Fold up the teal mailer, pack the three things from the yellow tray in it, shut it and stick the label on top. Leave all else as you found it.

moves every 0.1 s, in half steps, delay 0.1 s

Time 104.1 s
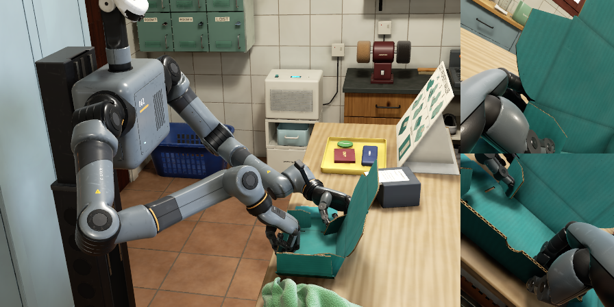C523 R520702567492600501599508489000t516539622i524553623m506552623r486542557e419660529 L560701592492534406400500509036t517481623i527419625m506438625r487460567e480680705

L493508493t501484497i499508499m500507496r500500497
L495506495t501488498
Lt500495499i500503500r500500497
L498504498i500501500m500508497r500500497
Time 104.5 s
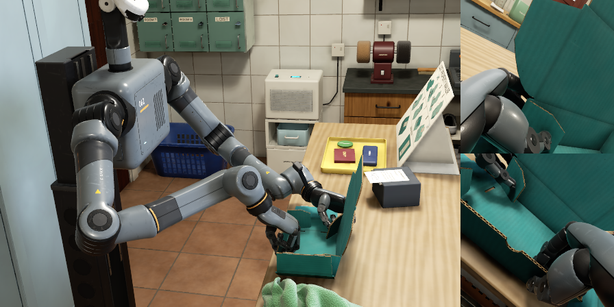C523 R520702567492600501599508489000t516539622i524553623m506552623r486542557e419660529 L558701591490535407401501511021t518470622i526426624m506439624r487460564e480680705

Lt500498500i500501500m500508497
L498504498t501495499i500502500m500508497r500500497
Lt501496499m500505498
Lt500499500i500499500m500501500r500500501
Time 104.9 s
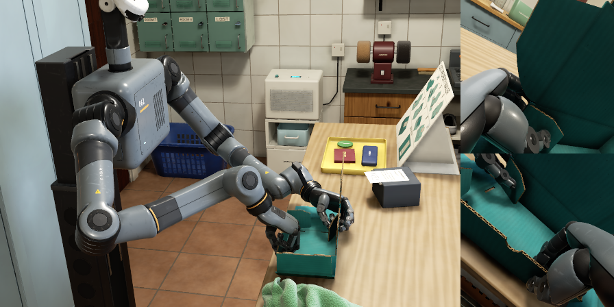C523 R520702567492600501599508489000t516539622i524553623m506552623r486542557e419660529 L558701591490535407401501511018t517469622i526428624m506441623r487460561e480681705

L504506499t500503500m500498500
L506506499t500504500i500497500m500498500
L508504500t500504500i500497500m500497500
L508504500t500504500i500496500m500498500
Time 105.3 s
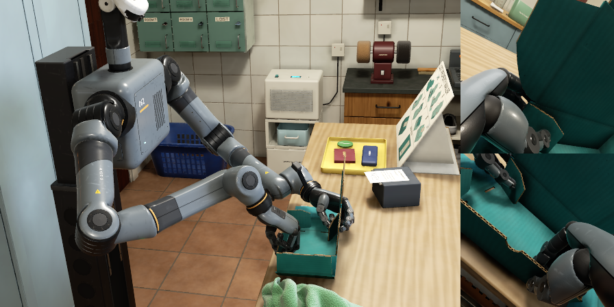C523 R520702567492600501599508489000t516539622i524553623m506552623r486542557e419660529 L558701591490535407401501511021t517470622i526427624m506438624r487460562e480681705

L508504500t499507501i501494500m500493500r500500501
L509502502t499515502i501490501m500481500r500500503
L507502507t499517502i501492501m500480500r500500503
L506502509t500516500m500488500r500500503
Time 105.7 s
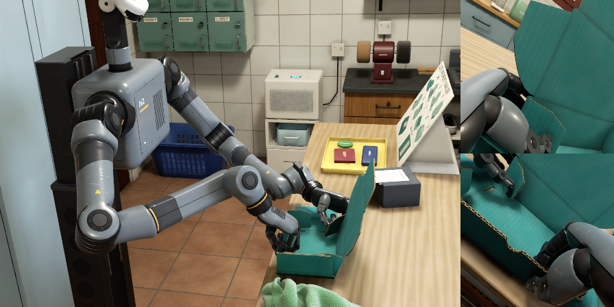C523 R520702567492600501599508489000t516539622i524553623m506552623r486542557e419660529 L559702592490535407401501511037t517478623i527420624m506430624r487460563e481680706

L506502511t500511500i500499500m500498501r500500502
L508502511t500501500
L508504511t500496500i500504499r500500501
L508502511t500494500i500504500m500501500
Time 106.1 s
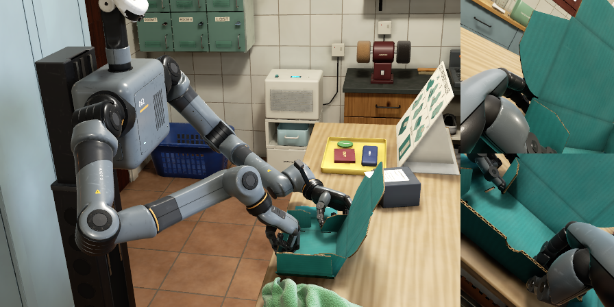C523 R520702567492600501599508489000t516539622i524553623m506552623r486542557e419660529 L560701594490535407401501511061t516494623i527415625m506418625r487460566e481679708

L509502513t501493500m500503499
L508502519t501486499i500505500m500506498r500500497
L505502527t501485499i500506500m500507499
L505502536t500492499i500504499m500506499
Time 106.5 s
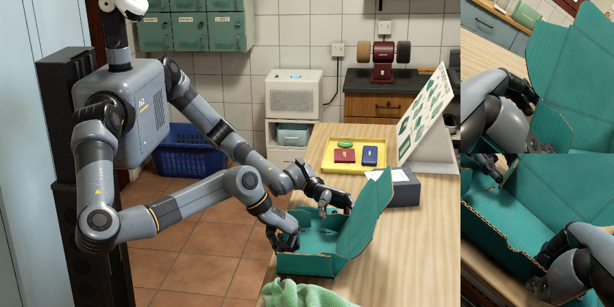C523 R520702567492600501599508489000t516539622i524553623m506552623r486542557e419660529 L561701598490535407401501511048t517485623i527419625m506422624r487460566e482678711

L504498540500502500500t500499500m500502500r500500497
L498492543500506500500t499508501i500499500m500496501r500500503
L493486546502512500500t499511501i500496500m500492501
L487480547504516499500
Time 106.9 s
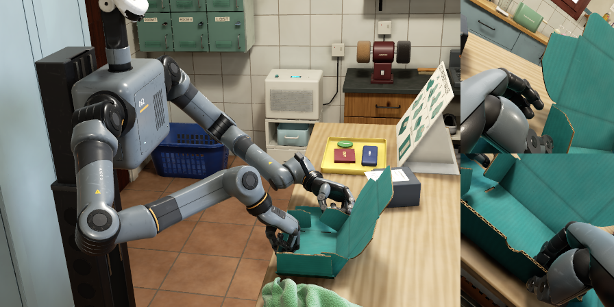C523 R520702567492600501599508489000t516539622i524553623m506552623r486542557e419660529 L561700607489535407401501512037t517478623i526423624m506426624r487460563e483674720

L483478548506518501500t500505500i500497500
L490486531504512501500
hold
hold
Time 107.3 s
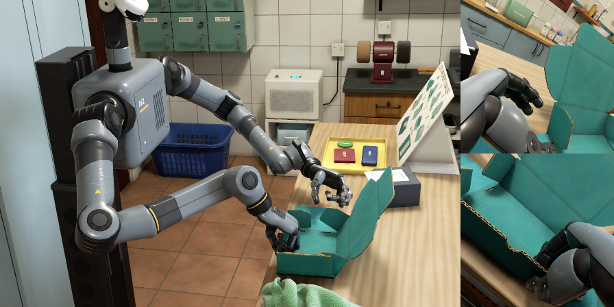C523 R520702567492600501599508489000t516539622i524553623m506552623r486542557e419660529 L557696617480538410403501522051t516487623i527419624m506419624r487460567e489661733

hold
hold
hold
L504502499
Le492512500
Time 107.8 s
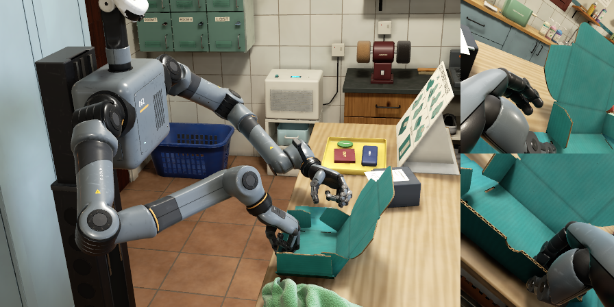C523 R520702567492600501599508489000t516539622i524553623m506552623r486542557e419660529 L557696616479538410403500523051t517487623i527419624m506419624r487460567e489660733

hold
Le482526493
Le473536489
L502504498e468542484
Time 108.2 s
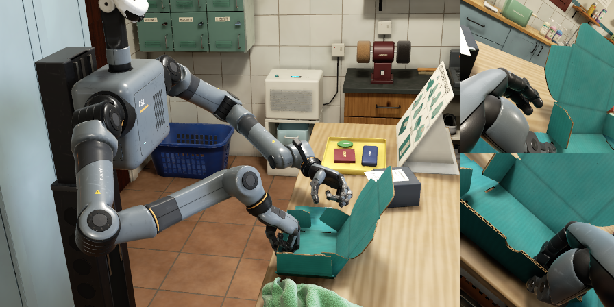C523 R520702567492600501599508489000t516539622i524553623m506552623r486542557e419660529 L557696617479537410403501523051t517487623i527419624m506419624r487460567e487663733

Le465548476
L504504499e471538479
hold
hold
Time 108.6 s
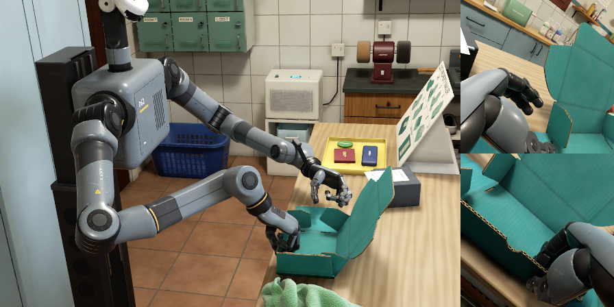C523 R520702567492600501599508489000t516539622i524553623m506552623r486542557e419660529 L557696616478537410403501523051t517487623i527419624m506419624r487460567e480672729

hold
R498516500 L507502517502500502500
R498508502 L513500534505500505500
R502506512501502504500 L515498544507502505500
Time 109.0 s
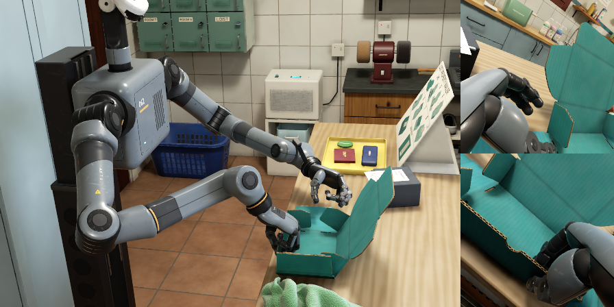C523 R520702567491600501599509489000t516539622i524553623m506552624r486542557e419660529 L557696618478538410403500523051t517487623i527419624m506419624r487460567e480672730

R507504523 L511496545507502505500
R509504533500502502500 L511496543505502505500
R511504536500504502500 L511496543505502505500
R513504536 L511496543507502505500
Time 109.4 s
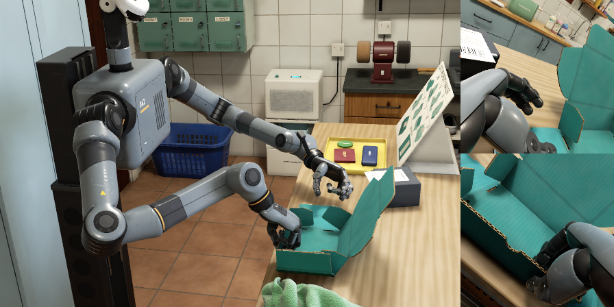C523 R521702572490600502599510488000t516539622i524553624m506552624r486542557e422662530 L560695628476541412403495524051t517487623i527419624m506419624r487460567e481666736

R514504538500502500500 L510496541507502503500
R512506538500504500500 L507498525
R512506538500504502500 L502502508500502502500
R512506538500504502500
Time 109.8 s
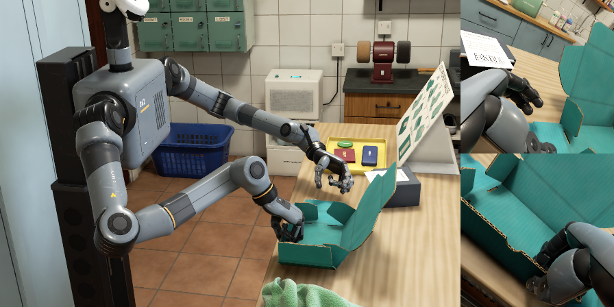C523 R524702580491600502598510485000t516539622i524553624m506552624r486542557e428665534 L562695636474544414403492525051t517487623i527419624m506419624r487460567e481661740

R511506536 L502500498500500500500
R507506523
hold
hold
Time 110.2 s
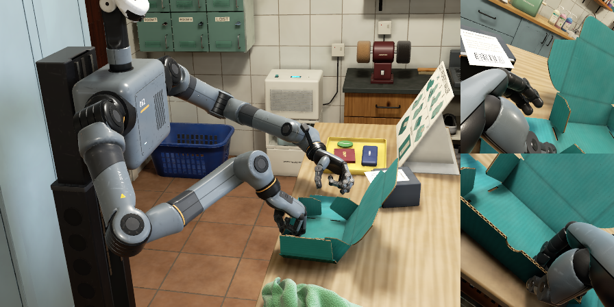C523 R526702586490600502598510483000t516539622i524553624m506552624r486542557e433667538 L562695635474544414404492525051t517487623i527419624m506419624r487460567e482661740

hold
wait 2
L498500502
hold
hold
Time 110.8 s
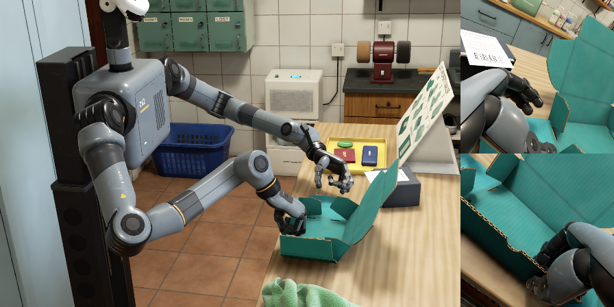C523 R526702586490600502598510483000t516539622i524553624m506551624r486542557e433668538 L561695636474544414404492525051t517487623i527419624m506419624r487460567e482661740

hold
R500508502
R500514502
R500518502
R498520500
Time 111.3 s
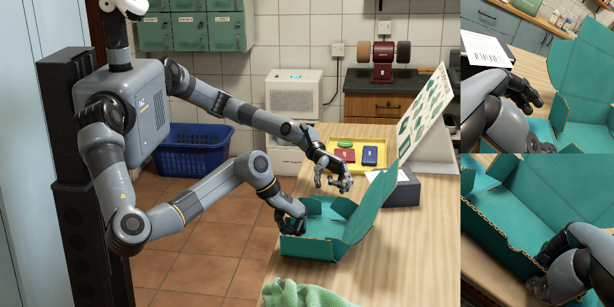C523 R527702586491600502598509483000t516539622i524553624m506551624r486542557e433668538 L561694636474544414404492525051t517487623i527419624m506419624r487460567e481661740

R498522500
R500524500
hold
hold
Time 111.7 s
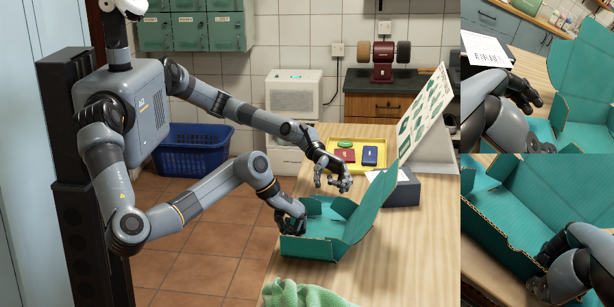C523 R527702586491600502598509483000t516539622i524553623m506551623r486542557e433668538 L561694636474544414404492525051t517487623i527419624m506419624r487460567e481661740

hold
Lt500502500i500497500
Lt500513501i502484498m500491500r500500506
Lt500530497i503469493m500480498r500491528
Lt500540489i504460486m500462490r497452547
Lt501536483i504466483m500463486r494425536
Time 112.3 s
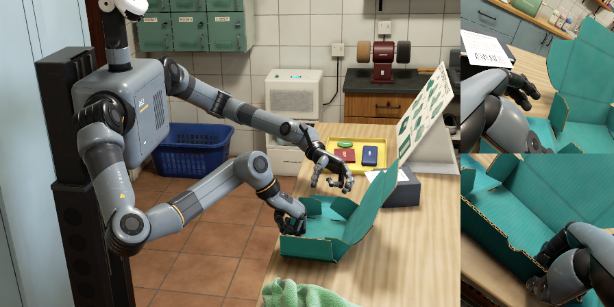C523 R527702586491600502598509483000t516539622i524553623m506551623r486542557e433668538 L561694636474544414404492525089t516507623i529397621m506406624r487458584e481661740

Lt501522487i502480488r493424512
Lt500510492
Lt500504496m500492495
Lr499490494
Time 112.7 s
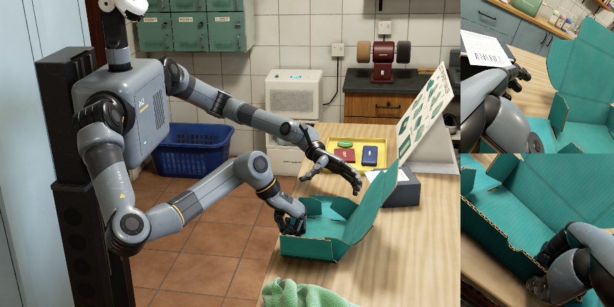C523 R527702586491600502598509483000t516539622i524553623m506551623r486542557e433668538 L561694636474544414404492525096t517535608i532371607m506374611r480377609e481661740

R498524500
L504502491502500502500
L510502467505498507500
L513502444507498513500
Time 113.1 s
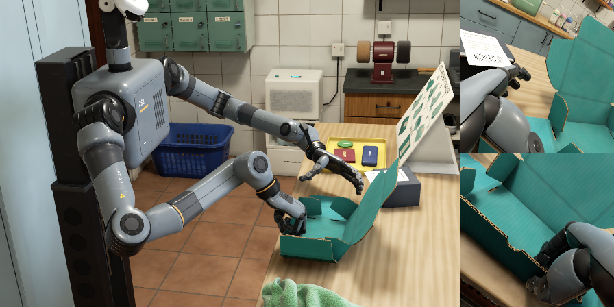C523 R527702586491600502598509483000t516539622i524553623m506551623r486542557e433668538 L561694634474545415404491525096t517537607i532371607m506369608r480370604e482661740

L515504434509498515500r500499500
L514506436509498515500
L505506444506498511500
L499506453505498505500
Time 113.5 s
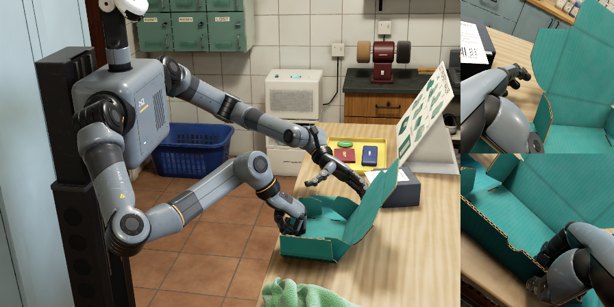C523 R527702586491600502598509483000t516539622i524553623m506551623r486542557e433668538 L563695621470547417405479523096t517537606i532371607m506369608r479369604e489663731

L494510458503500504500
L490510461
L484508471
R498524502501500504500 L480504482
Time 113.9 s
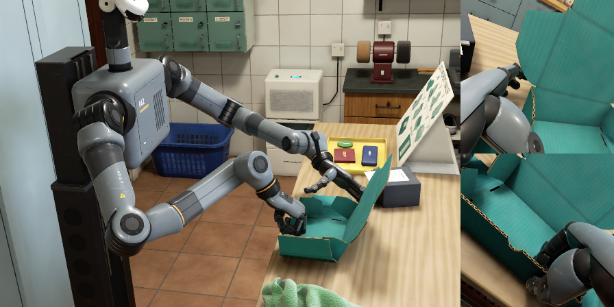C523 R527702586491600502598509483000t516539622i524553623m506551623r486542557e433668538 L561696613469547418405476522096t517537606i532370606m506369608r479369604e491665724

L474504493
L472504502500500498500
R498524500501500504500 L473504505499500496500
L478506504499502494500e485504517
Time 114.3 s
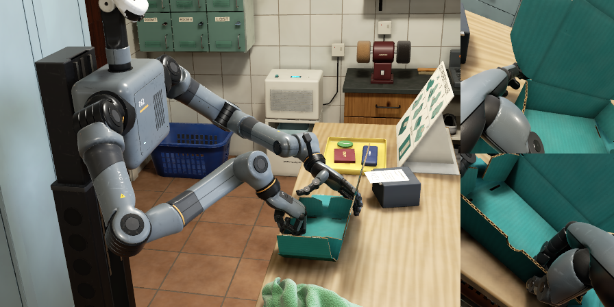C523 R527702586491600502598509482000t516539622i524553623m506551623r486542557e433668538 L555696612470547417405478522096t517537606i532370606m506369608r479369604e488668725

L488510502498502490500
L496512501498500488500
Li500501501
L502504498
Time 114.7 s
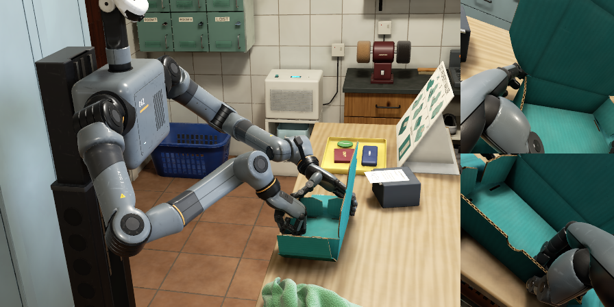C523 R527702586491600502598509482000t516539622i524553623m506551623r486542557e433668538 L552698613473548417404485522096t517537606i532370606m506369608r479369604e484670728

hold
Li500502501
L502504500
L502508500
L504514499
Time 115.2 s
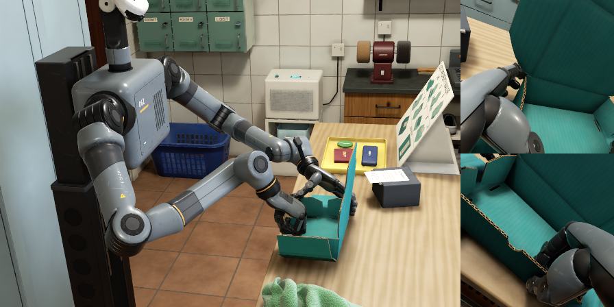C523 R527702586491600502598509482000t516539622i524553623m506551623r486542557e433668538 L552698613473548417404485522096t517537606i532370606m506369608r479369604e483670728

L504516499
L502516500
L502514500t497500500
R498526500 L502514498t495500500
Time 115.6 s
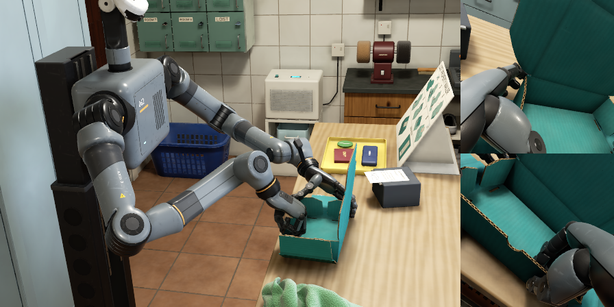C523 R527702586491600502598509482000t516539622i524553623m506551623r486542557e433668538 L552700613473548417404484522096t521537606i532370606m506369608r479369604e484670727

L504514497
Lt495496502m500504503r500504503
L504516497t496496502i500502502m500502501r501506505
Lt496492505i500505503m500503501
Lt495487509i500507505m500503501
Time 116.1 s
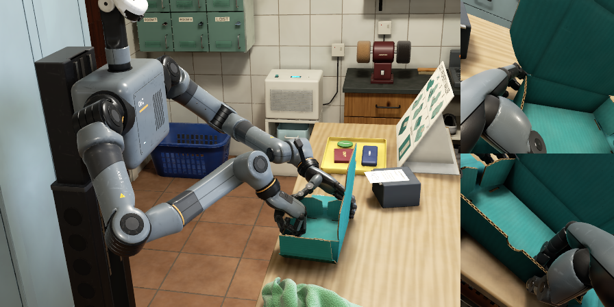C523 R527702586492600501598508482000t516539622i524553623m506551623r486542557e433668538 L552700613472548417404484522096t521538606i532371606m506371609r480372606e484670727

L502516498t495487509i500507504
Lt495487509i500506504r500503502
Lt495487508i500505503m500502501
hold
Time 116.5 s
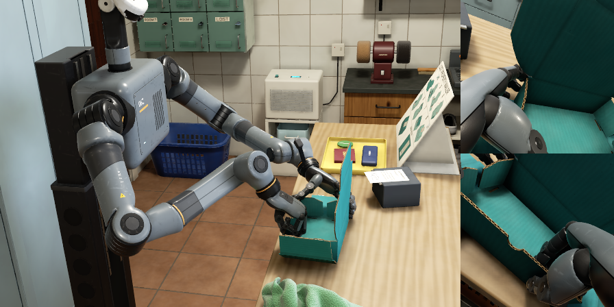C523 R527702586492600501598508482000t516539622i524553623m506551623r486542557e433668538 L552700613472548417404484522096t522535609i531376610m506373610r480374608e484670727

Li500504503m500504503r501505504
Lt494492504i500502502m500502502
Lt494495503i500501501
Lt494496502r500503502
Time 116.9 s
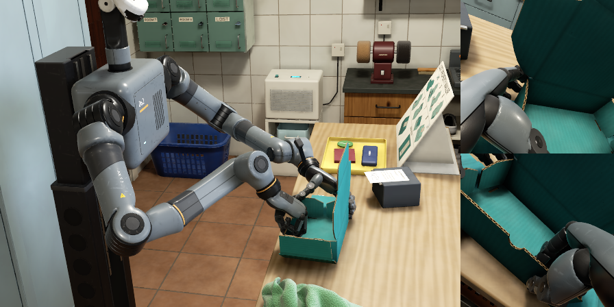C523 R527702586492600501598509482000t516539622i524553624m506551623r486542557e433668538 L553700613473548417404484522096t523533610i531378611m506375612r480377611e484670728

Rt503520492i499491496m500491495 Li500500501m500500501
R496522501t501505498i500498499m500498499 Lt494498501i500498499m500498499r500499499
R498518500t500499500i500501500m500501500 Lt494501498i501495496m500496497r500497497
R500514500t500498500i500501500m500501500 Lt494503497i501495495m500495496r499493493
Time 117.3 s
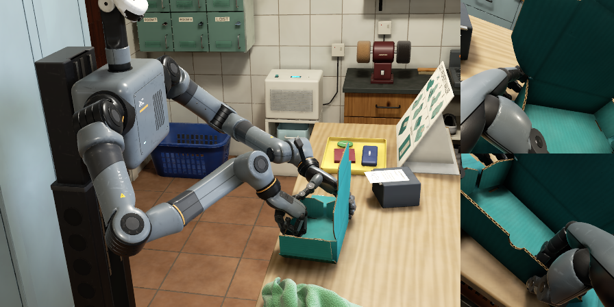C523 R527702586491600501598509482000t517539622i524554624m506552624r486542557e433668538 L553700613473548417404484522096t523534609i531376611m506374612r480377612e484670727

R502506498t500498500i500501500m500502500 Lt494502498i501495496r499493493
R503498495t500498500i500502500m500502500 L500514498t493500499r499492493
R504484497t500493500i501507500m500510500r500499502 L500514500500500498500t492499500i500498499m500499499r499494495
R502460500t500485501i501514501m500515501r500499505 Lt491499500r500498498
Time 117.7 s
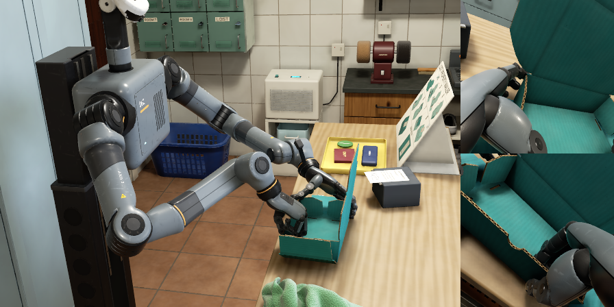C523 R527703586490599502598510483003t517536622i524556624m506554624r486542557e433668538 L552700613472548417404483523096t522538606i532369606m506370608r480370604e484670727

R502438498t500483501i501515501m500516501r500498508 Lt490499500r500500501
R508428488t500490501 Lt489499500i500501501
R515426473m500505500r500499505 Lt489499500i500502501r500501501
R521428453500498502500m500502500 Lt488499499
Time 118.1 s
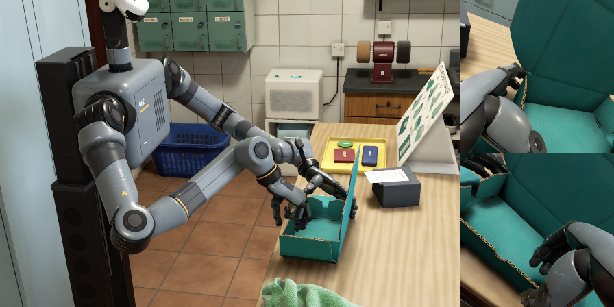C523 R527690585490599502598510482034t516520623i526571625m506571625r487540564e436665537 L552700613472548417404483523096t521538606i532368605m506369607r479368603e484670727

R524430436500494502500r500500502 Lt488499499i500502501r500501500
R519442423500484502500 Lt487499499i500502501
R513456412501474504500
R508466407501468506500 Lt487498499
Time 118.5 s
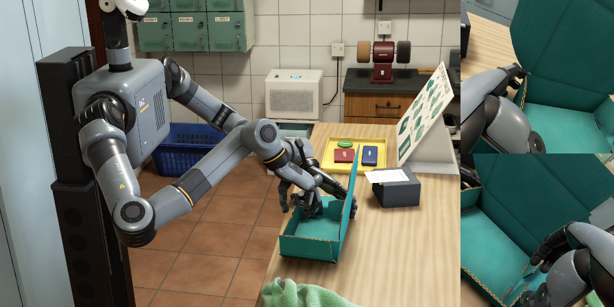C523 R531676572489599501599511488036t516520623i526573625m506573625r487540566e438658532 L552700613472548417404483523096t520538606i532369606m506369607r480369604e484670727

R507474411500464502500t500497500i500504500m500504500 L502516500
R504486428499466496500t500491500i501509500m500510500 Lt487498499i500502501
R500500449498468490500t500486500i501514500m500514500
R497510466499470484500 Lt487498499i500501501
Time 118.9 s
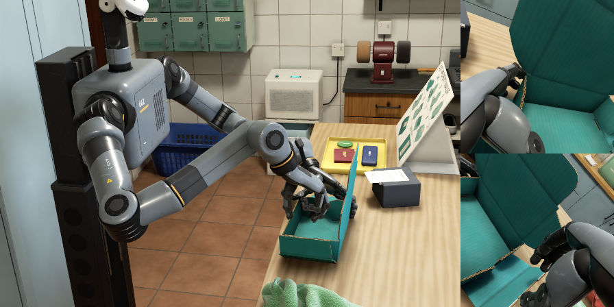C523 R532670554488599498598512514043t516518624i526576625m506577625r487540567e433651527 L552700613472548417404482522096t518537606i532370606m506369607r480370604e484670727

R495516476498470480500
R496520480498470478500 Lt487498499i500501502
R496520480498470478500
R498520480498470480500
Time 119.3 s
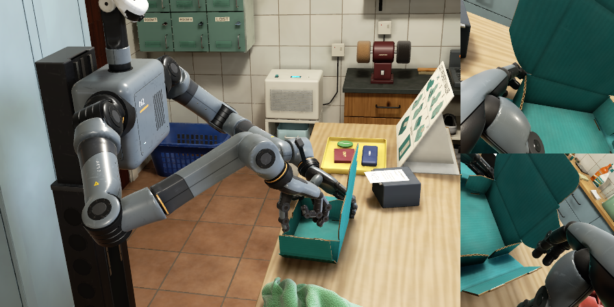C523 R531672548503600496593499537064t516506624i527587625m506587625r487540567e424653525 L552699613472548417404482522096t517537606i532370606m506369607r480370604e484670727

R498520478498470480500
R498518478498470480500
R496518480498470480500 Li500501501
R496520478498470478500
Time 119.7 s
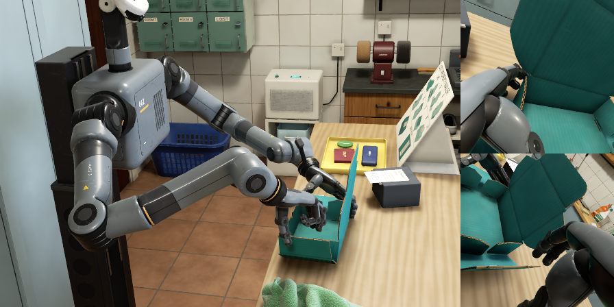C523 R530676543519598497581486557065t516506624i527587625m506587625r487540567e417655526 L552699613472548417404482522096t517537606i532370607m506369607r480370604e484670727

R496520478498470478500
R498520478498470480500
R498520478498470480500 Li500502500
R498520478498470480500
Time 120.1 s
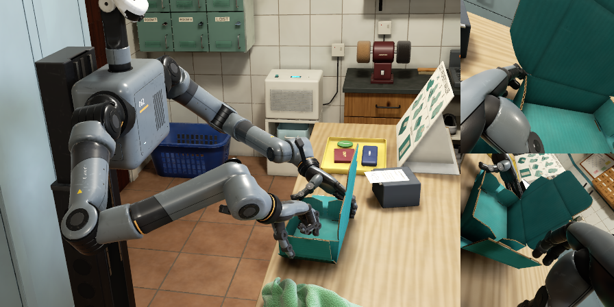C523 R530679539536593502562475574065t516506624i527587625m506587625r487540567e414659527 L552699613472548417404482522096t517537606i532370607m506369607r480370604e484670727

R498520478498470480500
R498520478498470480500
R498518480496474482500
R500510490498486490500 Li500500501
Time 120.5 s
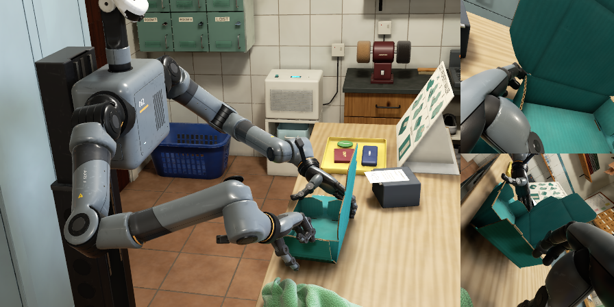C523 R529683535549587511539467586065t516506624i527587625m506587625r487540567e415662529 L552699612472548417404482522096t517537606i532371606m506369607r480370604e484670727

R502504498 Lt487497500
hold
hold
hold
hold
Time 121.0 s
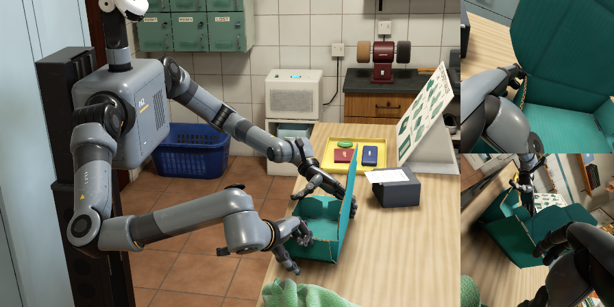C523 R528684534552584513532466589065t516506624i527587625m506587625r487540567e416663530 L552699612472548417404482522096t517537606i532370606m506369607r480370604e484670727

R506504499
R508506498
Lt488497500
R506502499
hold
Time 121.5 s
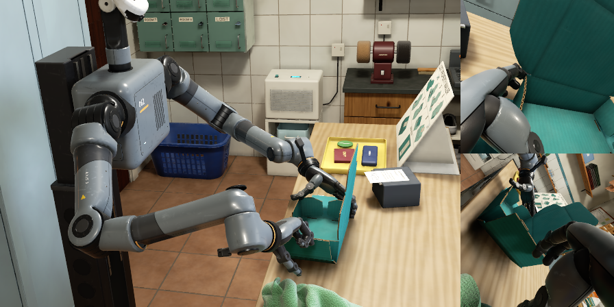C523 R529684534552584513532466589065t516506624i527587625m506587625r487540567e416663530 L552699612472548417404482522096t517537606i532370606m506369607r480370604e484670727

hold
R500530508511500496500t500498500i500502500m500502500
R498554521520502490500t500499500i500501500m500501500e487534525
R504548530520502490500m500501500e489532525
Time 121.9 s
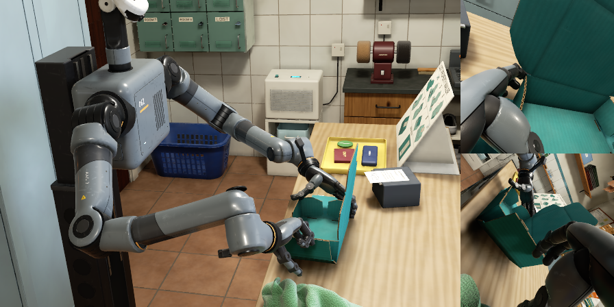C523 R529686534553583516531463588065t516506624i527588625m506588625r487540567e416664531 L552699613472548417404482522096t517537606i532370606m506369607r480370604e484670727

R512522538515500495500
R517502546510500498500
R520492551
R523488553504500499500 Li500501500
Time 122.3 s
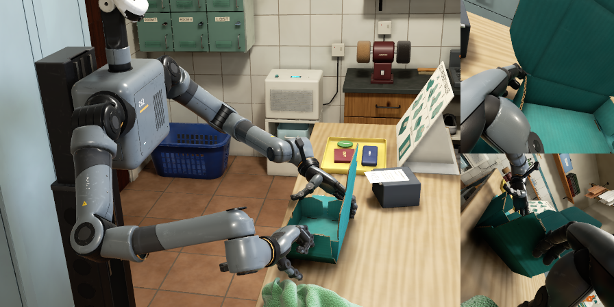C523 R531691543557578525530451582067t516505623i527588625m506588625r487540567e415670536 L552699612472548417404482522096t517537606i532370606m506369607r480370604e484670727

R523486553
R520492547504500499500
R519496543505500497500t501502500i500498500m500498500
R518504539t501505500i500499500
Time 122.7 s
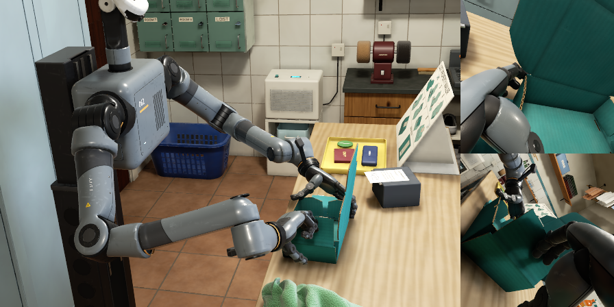C523 R535688554558577527530449581067t516505623i527588625m506588625r487540567e417671537 L552699612472548417404482522096t517537606i532370606m506369607r480370604e484670727

R515512534504500499500t501510500i500496500m500495500r500500498
R514518530506500499500t500501500i500500499m500499500r500501500 Li500501501
R514520530r500500501
R512518528502500500500i500502500r500500501
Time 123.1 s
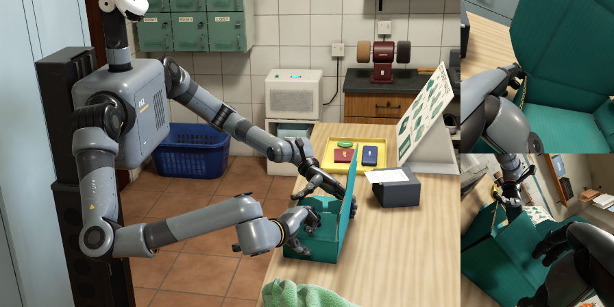C523 R537690562559575530529445579057t517512624i527585625m506585625r487540566e418674540 L552699612472548417404482522096t517537606i532370606m506369607r480370604e484670727

R511516526t500503500i500497501m500497500 Lt489497500
R510516520495500503500m500498500
R509516515489500504500t501515499i499491500m500493499r500500498
R506514511487500505500t501525496i499486498m500488497r500500497
